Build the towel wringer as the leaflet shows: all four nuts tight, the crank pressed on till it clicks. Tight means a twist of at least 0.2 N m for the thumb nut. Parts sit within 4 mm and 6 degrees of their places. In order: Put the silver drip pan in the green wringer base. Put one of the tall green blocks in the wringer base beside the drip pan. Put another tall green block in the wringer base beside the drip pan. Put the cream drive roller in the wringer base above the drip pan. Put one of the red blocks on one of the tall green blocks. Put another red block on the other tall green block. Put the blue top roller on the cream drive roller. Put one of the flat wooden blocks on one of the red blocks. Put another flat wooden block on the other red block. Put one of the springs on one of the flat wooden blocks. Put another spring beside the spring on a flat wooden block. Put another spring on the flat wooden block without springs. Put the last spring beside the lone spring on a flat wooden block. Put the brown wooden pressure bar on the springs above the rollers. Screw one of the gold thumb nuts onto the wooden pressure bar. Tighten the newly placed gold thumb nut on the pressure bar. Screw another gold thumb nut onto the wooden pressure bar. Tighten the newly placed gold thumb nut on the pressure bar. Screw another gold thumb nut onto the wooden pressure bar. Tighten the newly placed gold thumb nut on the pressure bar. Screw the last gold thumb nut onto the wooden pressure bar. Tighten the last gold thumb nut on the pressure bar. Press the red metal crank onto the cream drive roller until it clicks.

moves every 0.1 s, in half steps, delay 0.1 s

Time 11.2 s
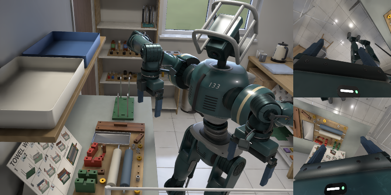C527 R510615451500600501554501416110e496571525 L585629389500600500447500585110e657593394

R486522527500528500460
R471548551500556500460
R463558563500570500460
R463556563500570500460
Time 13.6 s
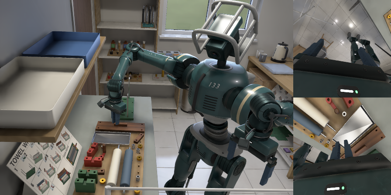C527 R469682524501600500423500564014e487603591 L584628390500600499447500585110e657593394

R466558562502568501500e517536531
R467556560502568501500e516530527
R465554559500568500500e514518522
R467552555500564500500
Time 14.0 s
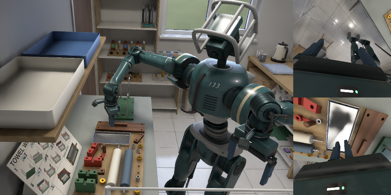C527 R462695537501600501464500593014e491610598 L584629390500600499447500585110e657593394

R473542547500554500500
R479534537501542503500
R488520521501524503500
hold
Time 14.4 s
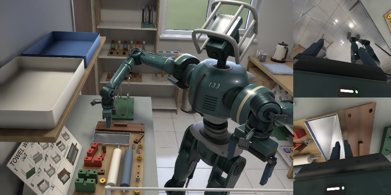C527 R456703546501600501500499600014e493613601 L584628390500600499447500585110e657593394

hold
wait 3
R499498497
R500498496
hold
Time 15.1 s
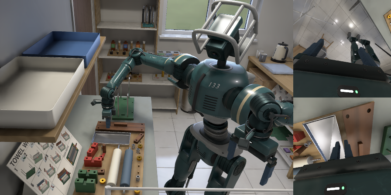C527 R456703546500600501501499600014e493613601 L584628390500600499447500585110e657593394

hold
hold
R500526500498500499500
R501550498
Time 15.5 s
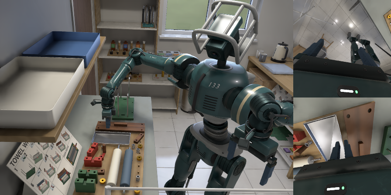C527 R456704545500600501501499600014e493613601 L584628390500600499447500585110e657593394

R503558499
R501550498
R499530502
hold
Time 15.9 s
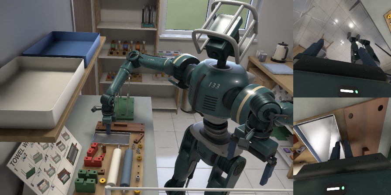C527 R457715545501600500501500600014e490616597 L584628390500600499447500585110e657593394

hold
R500500500500500500486
hold
hold
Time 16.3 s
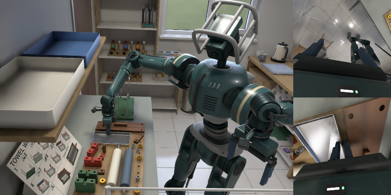C527 R456715545501600500501500600009e490617597 L584628390500600499447500585110e657593394

hold
hold
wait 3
R501452503500502500500
R503406508497504501500
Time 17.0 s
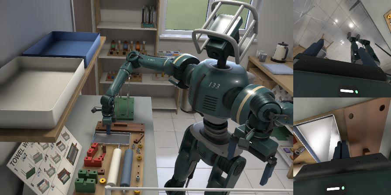C527 R456715545501600500501500600002e490617597 L584629390500600499447500585110e657593394

R506386520490512502500
R513394539487520501500
R515402555484528502500
R517408565482534501500
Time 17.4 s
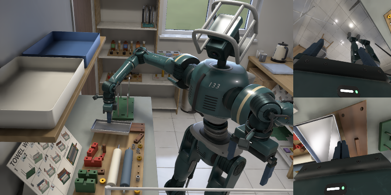C527 R458695550499600495509505599002e500614609 L584629390500600499447500585110e657593394

R519414570478536501500
R520416572477536498500
R519422576476538496500
R519426581475540493500e587534530
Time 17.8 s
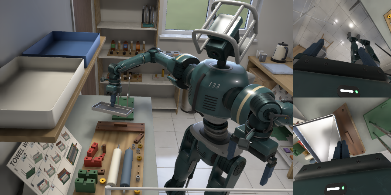C527 R461676564495598481533520592002e521618624 L584628390500600499447500585110e657593394

R521434586474542490500e582538521
R526444590471544487500
R532466595468544484500
R538488598468546479500
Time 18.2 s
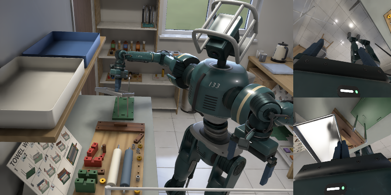C527 R466662582493593464561533572002e539625629 L584628390500600499447500585110e657593394

R542510597469544475500e563526502
R543526596469542475500e555526498
R543538591471542476500e547520497
R542548589475540473500e537510497
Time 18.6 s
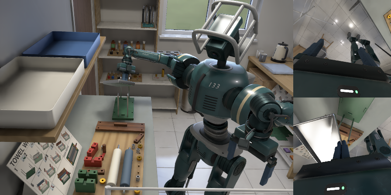C527 R475662603492583445585534540002e553630629 L584629390500600499447500585110e657593394

R540562583481538474500e523510497
R534574576492534474500e512510497
R524588563513528475500e507500499
R514598548534522478500e504492502
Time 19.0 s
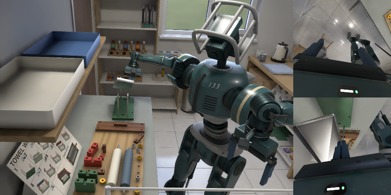C527 R483675621490577436597520509002e558633629 L584628390500600499447500585110e657593394

R506594531554512482500e505480504
R501582518567504486500e502474505
R499566508573500489500e492464508
R496552505567498492500e482464507
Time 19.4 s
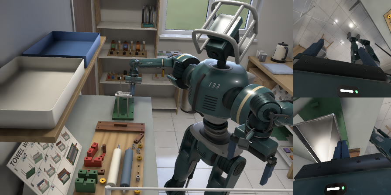C527 R485695628497595468600504503002e559629629 L584628390500600499447500585110e657593394

R495528502541498496500e483482503
Re493492501
R500500500
R503498499499500502500
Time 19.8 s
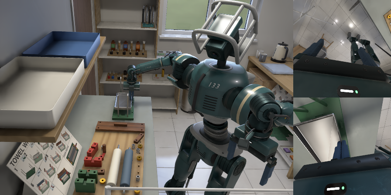C527 R484702629501600500600499504002e555624630 L584629390500600499447500585110e657593394

hold
R500498500
hold
hold
R498500499
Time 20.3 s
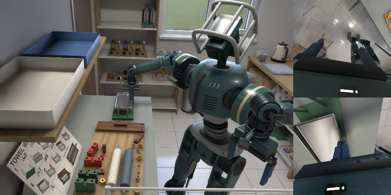C527 R485702629501600500600499504002e556624630 L584628390500600499447500585110e657593394

hold
hold
hold
R502516501
R504532502
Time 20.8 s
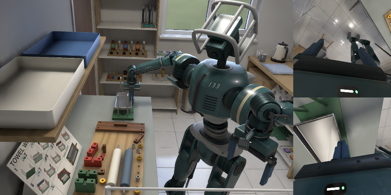C527 R484702629501600500600499504002e555624630 L584628390500600499447500585110e657593394

R502538501
R500532500e495516498
R500522500e499516497
R502514501e498506499
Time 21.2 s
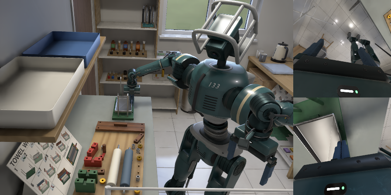C527 R485709629501600500600499504002e554626630 L584628390500600499447500585110e657593394

R500510500
R500508500
hold
R500502500499500502500
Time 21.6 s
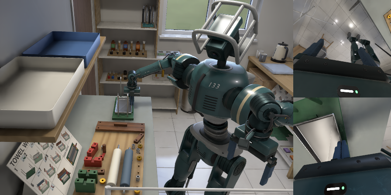C527 R485712629500600500600500504002e553627630 L584628390500600499447500585110e657593394

hold
hold
R500502500500500500514
hold
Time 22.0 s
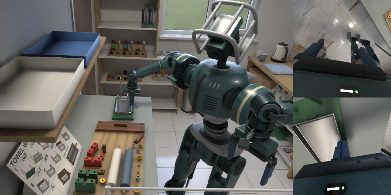C527 R485712629500600500600500504002e554627630 L584629390500600499447500585110e657593394

hold
hold
R501492498
R499456493
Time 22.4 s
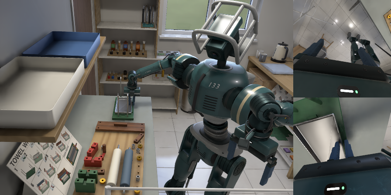C527 R485712629500600500600500504016e554627630 L584629390500600499447500585110e657593394

R498414486497502501540e525482502
R494396469496502505540e532484501
R490398454492504508540e524492500
R487406442491504509540
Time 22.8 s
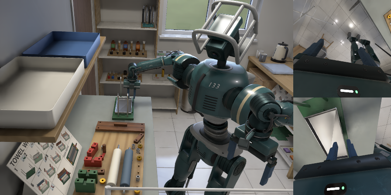C527 R484695624497600498600503503033e558624630 L585628390500600499447500585110e657593394

R484412434489504510540
R483416425489504510540
R483420420489504510540e489504500
R480428412487502510533e482508501
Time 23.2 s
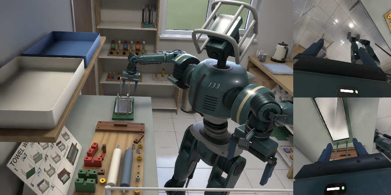C527 R480676610489599491599511499069e560622630 L584628390500600499447500585110e657593394

R478438407488502508500e469508501
R477456398487502505500
R476472391488500503500
R475490388489500500500
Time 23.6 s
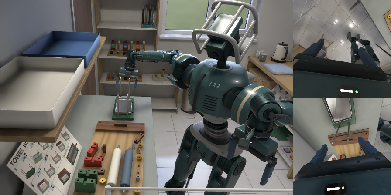C527 R476664590483597483599516496097e554623630 L584628390500600499447500585110e657593394

R477502389490500498500
R477508389488498497500e419494486
R477512389488498497500
R474514390490498498500
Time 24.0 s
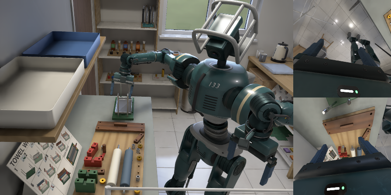C527 R471665566485596475599514496097e538621629 L584628390500600499447500585110e657593394

R476516391490498498500
R476516391490498498500
R476518391489498495500
R474518390489498495500
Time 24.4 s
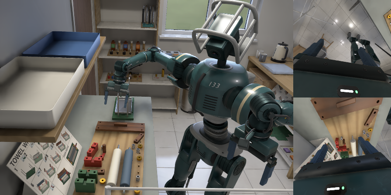C527 R466668543488594469599512496097e518616622 L584629390500600499447500585110e657593394

R474520390490498498500
R474520390490498498500
R474518390491498496500
R474518390491498496500
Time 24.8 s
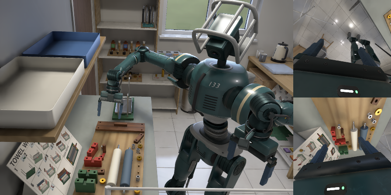C527 R461673519491592463600508497097e500612609 L584628390500600499447500585110e657593394

R474518390490500498500
R474520392488500497500
R474520392488498497500e452504411
R474520392490498498500e458506407
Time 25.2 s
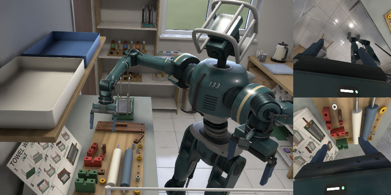C527 R456677496495590456600504497097e486612591 L584628390500600499447500585110e657593394

R474522392490498498500e464512403
R473526394491498496500
R472532396490500498500
R475542399492500499500
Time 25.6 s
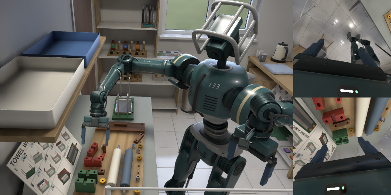C527 R451682473498587450600501499097e478614571 L584628390500600499447500585110e657593394

R477554409492498499500
R482562433
R488564464496500500500
R491540485
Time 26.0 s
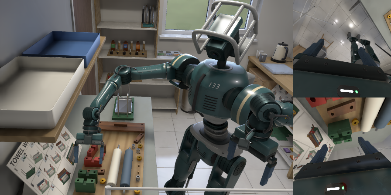C527 R447693456500585447600499500097e477623551 L584629390500600499447500585110e657593394

hold
hold
R499502502
R499504502
R500520500
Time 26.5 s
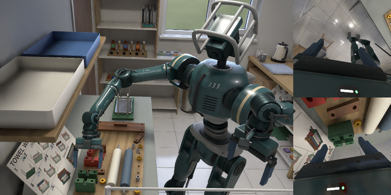C527 R447697455500584446600500499097e478626549 L584629390500600499447500585110e657593394

R500538500
R501548498
R498544499
R500528500
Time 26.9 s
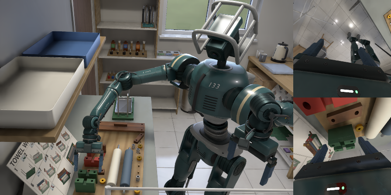C527 R447704455500584446600500499097e479630547 L584629390500600499447500585110e657593394

hold
hold
R500498500500500500460
R500500500500500500460
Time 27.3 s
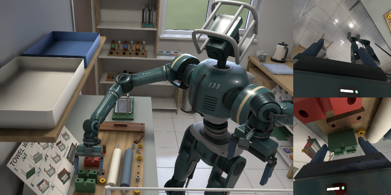C527 R447707455500584446600500499097e479632546 L584628390500600499447500585110e657593394

R500500500500500500460
R500500500500500500460
R500500500500500500490
R500500500500500500490
R500500500500500500490
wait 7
R502500501
hold
hold
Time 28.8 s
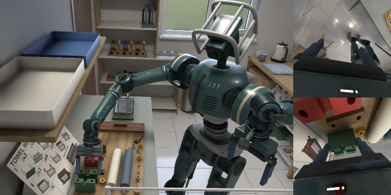C527 R447707455500584446600500499084e479632546 L584629390500600499447500585110e657593394

hold
R501454503
R503410512501496503500
R504396539501484512500
R511418573505472518500
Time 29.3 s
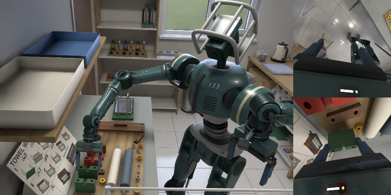C527 R447698456500584446600500500084e478627550 L584629390500600499447500585110e657593394

R514440596505464522500
R515454603506460527500
R518466608508456527500
R517472610508456527500
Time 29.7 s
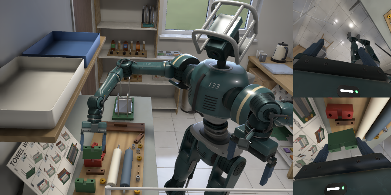C527 R450685474499586449596516524084e478618569 L584629390500600500447500585110e657593394

R516476612507456529500
R516478612507456529500
R516478612508454527500
R516478612509454528500
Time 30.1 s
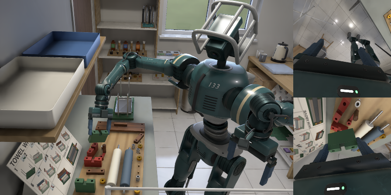C527 R453680497496588453578532554084e486615590 L584628390500600500447500585110e657593394

R518480613509456528500
R516480612509456528500
R515476614510454526500
R515474614510454526500
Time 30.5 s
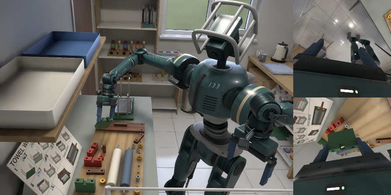C527 R457676521493590457549541577084e499614608 L584629390500600500447500585110e657593394

R516472612513452525500
R514468611516452523500
R515462609521450518500
R515456609522450514500e560510529
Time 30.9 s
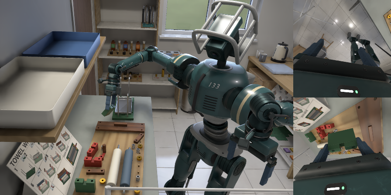C527 R460670545490592463513538592084e516614621 L584628390500600499447500585110e657593394

R515452609526448511500e549512522
R515452609529448509500e536512514
R514452611532446506500
R513456613533446504500
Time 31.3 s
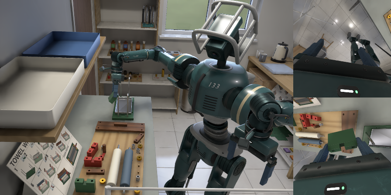C527 R463660568493597477475521595084e526616626 L584628390500600499447500585110e657593394

R514462616534446498500
R514470620536446494500
R514480622535446491500e523484508
R514488622534446489500e529466509 Le500500500
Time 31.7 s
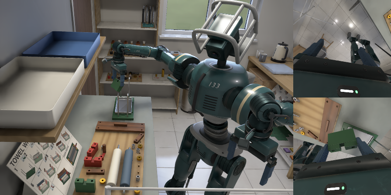C527 R466653592499600500439499580084e531616627 L584629390500600499447500585110e657593394

R513492624534446487500e532454507
R510494625535446485500e531448505
R507494623533448484500e531454503
R507498623531448483500e530468502
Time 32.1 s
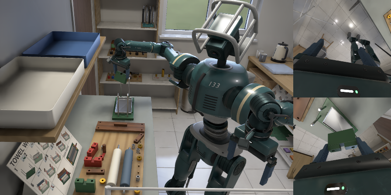C527 R469651618503597524413491549084e537608629 L584628390500600499447500585110e657593394

R505504622531450483500e530478502
R506508621531452483500e528478501
R505512607526456485500e522484501
R502512589521464487500
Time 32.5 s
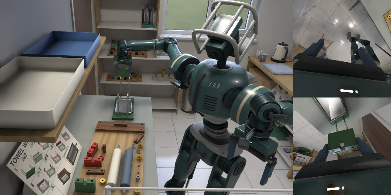C527 R470652643502589546401496513084e543602629 L584628390500600499447500585110e657593394

R501508553514480493500
hold
hold
hold
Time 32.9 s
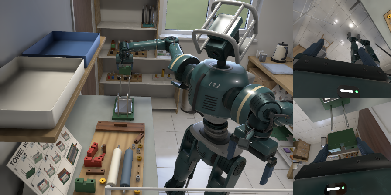C527 R470654655499584554400501497084e546600629 L584628390500600499447500585110e657593394

R502498501500498500500
R502500501
R500510500
R500518500
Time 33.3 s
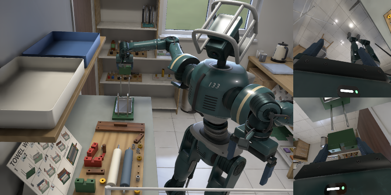C527 R471654655498584554400501496084e546600630 L584628390500600499447500585110e657593394

R500520500
R500518500
R500516500
R500516500
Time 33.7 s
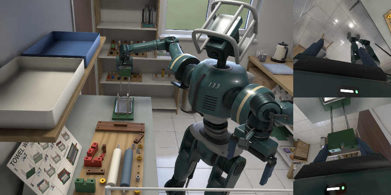C527 R470659655498584554400501496084e546600629 L584628390500600499447500585110e657593394

R501516498
R501518498
R501520498
R500520500
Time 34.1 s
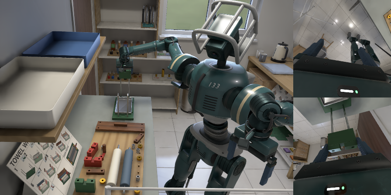C527 R471663655498584554400501496084e545601629 L584628390500600499447500585110e657593394

R500512500
hold
hold
hold
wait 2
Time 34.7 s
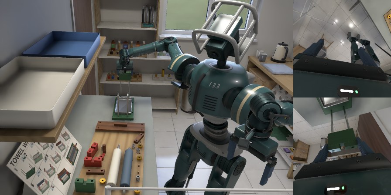C527 R471666655498584554400501496084e544601629 L584628390500600499447500585110e657593394

R498498499
hold
hold
hold
R500530500e493514501
